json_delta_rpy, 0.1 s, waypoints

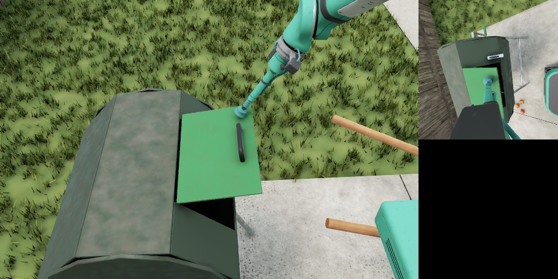R 457 483 516, 0 53 -85, 0 -85 -53, 40. Camera -301 527 1193, 70 4 -71, -1 -100 -6

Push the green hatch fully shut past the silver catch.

{"arm": {"position": {"x": 0.3, "y": -0.3, "z": -60.0}, "rotation": {"roll": 5.6, "pitch": -0.2, "yaw": 0.0}}}
